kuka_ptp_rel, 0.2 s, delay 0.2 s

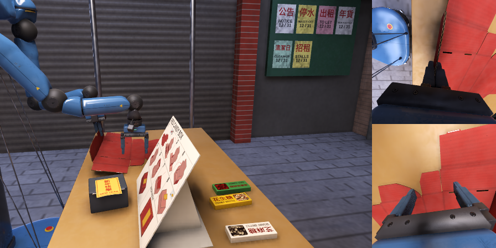R joints -6 30 62 0 -94 -84, 601 -161 62, -4 0 -100, -100 0 4, 94. L joints -21 -3 110 -3 -99 -71, 420 94 77, 14 -1 -99, 99 -4 14, 7. Torso joints 721. Base. Camera 607 -1351 502, 19 95 -26, 98 -19 1

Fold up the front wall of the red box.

L: PTP_REL {A1 -0.21, A2 -0.24, A3 0.27, A4 -0.09, A5 -0.03, A6 0.57}
L: GRIP(39.7)
